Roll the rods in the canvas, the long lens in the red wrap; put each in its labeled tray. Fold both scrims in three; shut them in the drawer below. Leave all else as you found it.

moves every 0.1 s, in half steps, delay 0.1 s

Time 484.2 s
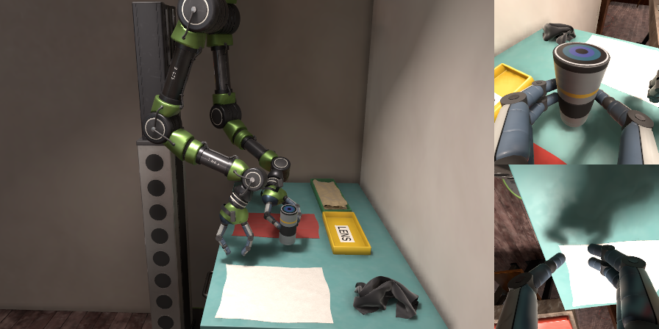C517 R491661551504598482600495495033t500474646i512525646m488524647e432567583 L533648577533557425406509466049t500533644i512467646m488468646e477575680

L491490565541508502500
L491490567541508502500
L489492567541508502500
L491492565539508500500
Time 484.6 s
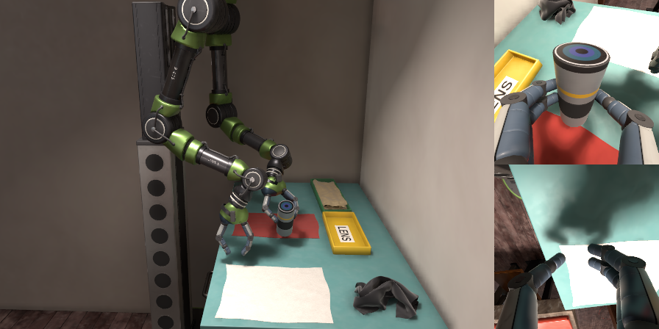C517 R491661551504598482600495495033t500474646i512525646m488524647e432567583 L532647588529574439405516473049t500533644i512467646m488468646e473575683

L488494562539508500500
L489494557539506500500
L488496553541506502500
L488498551541504502500
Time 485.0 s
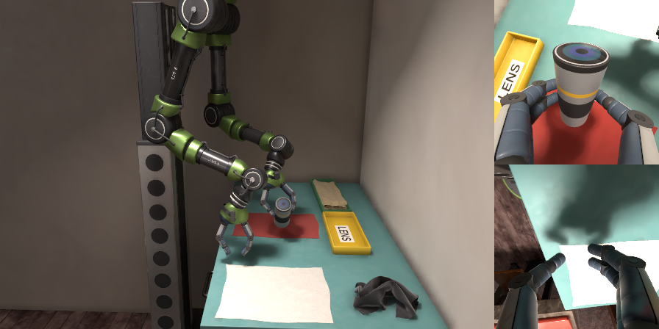C517 R491661551504598482600495495033t500474646i512525646m488524647e432567583 L530646599527586456404521481049t500533644i512467646m488468646e472575685

L488500549541504502500
L488502549541504502500
L486504552541504502500
L486506552541504500500
